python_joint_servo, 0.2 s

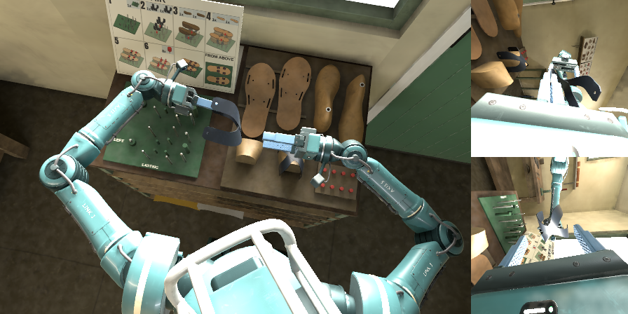R joints 54 41 -60 112 -51 34 -157, 410 35 1126, -1 100 -6, -14 6 99, 92. L joints 73 59 -83 83 -12 69 -23, 485 173 1095, -7 -99 -12, -29 -9 95, 2. Torso joints 438. Base. Camera 137 66 1951, 25 5 -97, 19 -98 0
right.servo_j([0.951, 0.724, -1.055, 1.958, -0.890, 0.586, -2.743])
right.gripper.move(0.092)
left.servo_j([1.278, 1.024, -1.443, 1.449, -0.207, 1.205, -0.393])
left.gripper.move(0.002)
torso.move(0.438)
base.move(0.000, 0.000, 0.000)

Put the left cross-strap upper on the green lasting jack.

right.servo_j([1.056, 0.782, -1.137, 1.979, -0.967, 0.617, -2.618])
left.servo_j([1.341, 1.007, -1.460, 1.400, -0.320, 1.316, -0.409])
left.gripper.move(0.000)
